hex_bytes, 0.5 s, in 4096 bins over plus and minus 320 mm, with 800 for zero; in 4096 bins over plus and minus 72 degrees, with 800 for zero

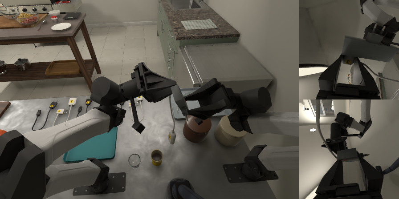R 102 353 294, -92 -33 -22, 15 23 -96, 44. L 59 274 294, 93 -37 9, 33 90 30, 34. Camera 640, -2 74 67, 100 3 0

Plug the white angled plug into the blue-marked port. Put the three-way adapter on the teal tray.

8018017FE7FF8008068DA7FE8038007FE7FE7FDAC7
